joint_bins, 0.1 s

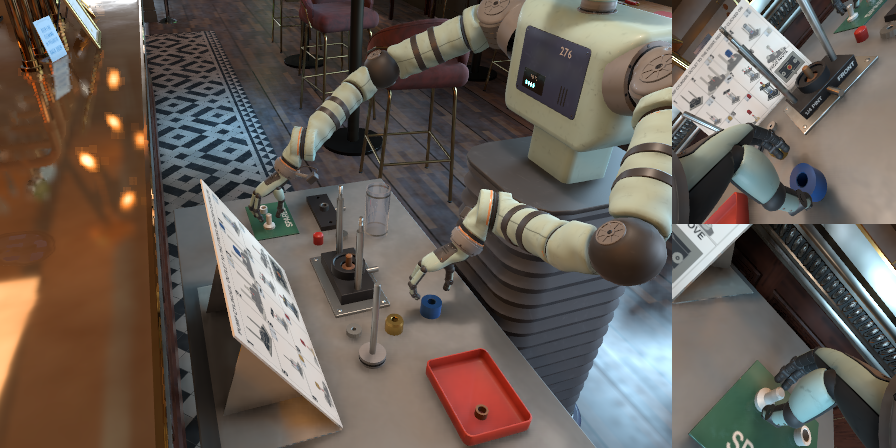R joints 53 41 -70 62 53 -43 63, 601 -256 41, 0 1 -100, 100 -1 0, 30, tips 13 17 105, 20 60 106, 5 60 106. L joints 49 48 -90 122 36 -92 128, 351 133 60, 0 0 -100, -100 0 0, 54, tips 12 -5 105, 20 -72 105, 6 -72 106. Torso joints 352. Base. Camera 783 818 750, -26 -78 -56, -95 31 1

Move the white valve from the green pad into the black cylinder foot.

128 127 128 126 128 129 127 65 128 133 128 128 126 128 128 126 128 133 120 131 124 136 125 126 174 128 128 128 128 128 128 128 128 128 129 128 128 128
